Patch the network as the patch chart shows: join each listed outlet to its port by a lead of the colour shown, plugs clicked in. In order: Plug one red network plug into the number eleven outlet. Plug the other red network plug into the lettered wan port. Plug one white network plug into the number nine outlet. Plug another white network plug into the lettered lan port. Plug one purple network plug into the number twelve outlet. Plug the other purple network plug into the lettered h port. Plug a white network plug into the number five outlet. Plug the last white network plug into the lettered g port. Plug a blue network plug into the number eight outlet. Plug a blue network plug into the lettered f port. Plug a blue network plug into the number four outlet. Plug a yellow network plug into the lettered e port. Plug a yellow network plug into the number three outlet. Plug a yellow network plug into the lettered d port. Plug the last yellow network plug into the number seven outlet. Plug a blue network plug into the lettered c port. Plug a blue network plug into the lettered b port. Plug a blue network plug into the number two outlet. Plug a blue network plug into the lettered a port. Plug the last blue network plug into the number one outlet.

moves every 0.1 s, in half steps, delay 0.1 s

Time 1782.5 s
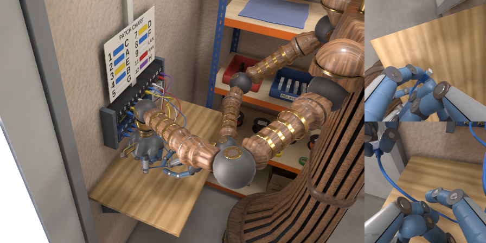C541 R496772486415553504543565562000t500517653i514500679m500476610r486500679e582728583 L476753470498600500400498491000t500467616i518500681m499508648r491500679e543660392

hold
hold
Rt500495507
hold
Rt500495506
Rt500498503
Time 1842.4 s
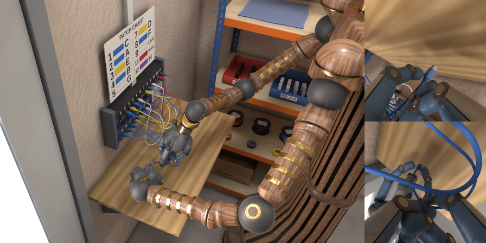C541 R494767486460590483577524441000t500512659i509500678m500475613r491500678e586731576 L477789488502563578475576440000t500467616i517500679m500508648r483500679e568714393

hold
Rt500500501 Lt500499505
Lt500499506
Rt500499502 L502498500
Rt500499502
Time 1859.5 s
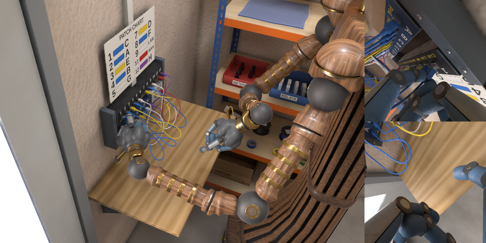C541 R536746493434575509561560448000t500518652i575500679m500476611r475500679e596741579 L456734515475505597403506475000t500467616i511501679m500508648r489500679e572735413

hold
Rt500504496 L502498502
Rt500504497 L502498500500502500500
L500498500500504502500
L498498500500506502500
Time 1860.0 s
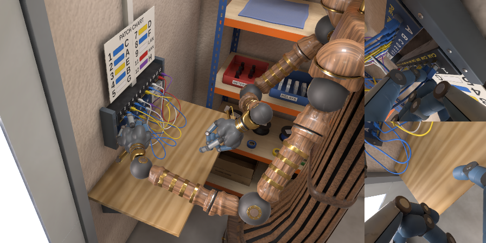C541 R536746493434574509561560448000t500517654i575500679m500476611r475500679e596741579 L456733515474505597404507474000t500467616i511501679m500508648r489500679e573735413

Rt500505493 L498498500500506502500
L498498500500506502500
Rt500505494 L498498502500506504500
L498500502502506504500
hold
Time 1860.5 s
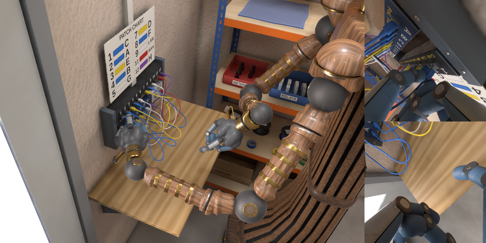C541 R536746493434574509561560448000t500518652i575500679m500476611r475500679e596741579 L455734515480504598402504480000t500467616i511499679m500508648r489499679e569733414

Rt500504496 L500498502500500502500
Rt500504497
Rt500504497
hold
Rt500505494
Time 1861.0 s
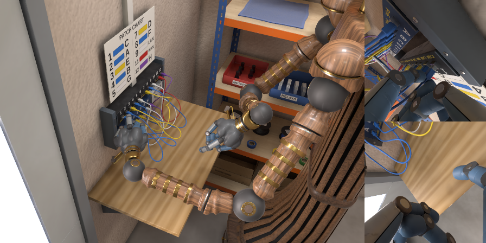C541 R536746493434574509561560448000t500517654i575500679m500476611r475500679e596741579 L455734514481503598402503481000t500467616i511499679m500508648r489499679e568733414

Rt500505493
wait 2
Rt500504496 L500498504500500500500
Rt500504497 L496498504
Rt500504497 L494498505
Rt500504498 L494498505
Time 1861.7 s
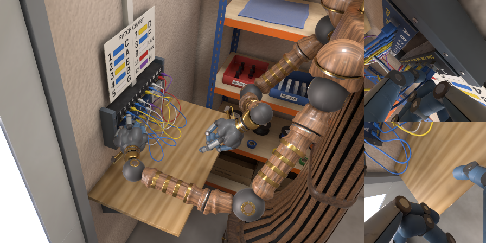C541 R536746493434574509561560448000t500518653i575500679m500475610r475500679e596741579 L455734515482503598402503481000t500467616i511498679m500508648r489498679e568733415

Rt500505497 L494500505
Rt500505494 L492500505
L492498505
L492498505
Li494508497r506508497
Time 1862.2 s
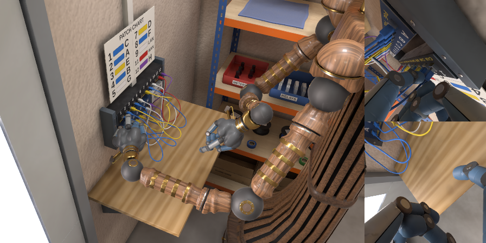C541 R536746493434574509561560449000t500518652i575500679m500476611r475500679e596741579 L454734515482503598402503482000t500467616i511495679m500508648r489495679e566732415

Lt500499504i491512495r509512495
Rt500504496 Lt500498505i488512493r512512493
Rt500504497 Lt500498506i485512491r515512491
Rt500504497 Li484512490r516512490
Li484511490r516511490
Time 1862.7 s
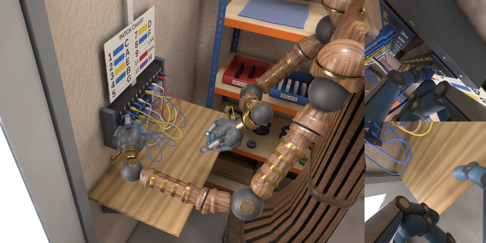C541 R536746493434574509561560449000t500517653i575500679m500475610r475500679e596741579 L454734515482503598402503482000t500467616i511498679m500508648r489498679e566732415

Rt500505494
Rt500505493
Rt500505494
hold
hold
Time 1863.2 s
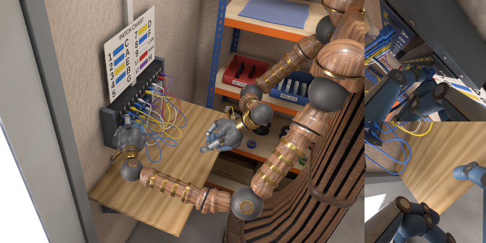C541 R536746493434574509561560448000t500518652i575500679m500476611r475500679e596741579 L454734515482503598402503482000t500466617i511501679m499507649r489501679e566732415

Rt500504497
hold
Rt500504497 Li499499500m501509492r501499500
Li488498492r512498492
Rt500505494 Lt500500503i484498490r516498490
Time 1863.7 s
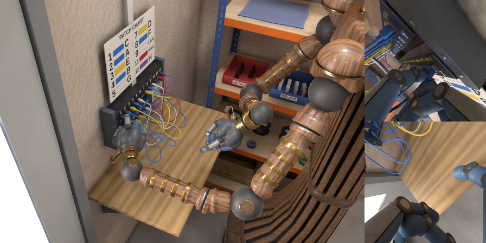C541 R536746493434574509561560448000t500517654i575500679m500476611r475500679e596741579 L453734515482503598402503482000t500466617i512499679m500507649r488499679e566732415

Rt500505493 Lr516501490
Li484505490r516506490
Lt500499504i484509490m500509491r516510490
Rt500504496 Li484512490r516512490
Rt500504497
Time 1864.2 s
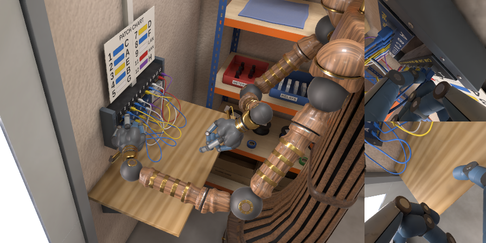C541 R536746493434574509561560448000t500518652i575500679m500476610r475500679e596741579 L453734515482503598402503482000t500467616i511498678m500508648r489498678e566732415

Rt500504497
Rt500504498
Rt500505497
Rt500505494
hold
hold
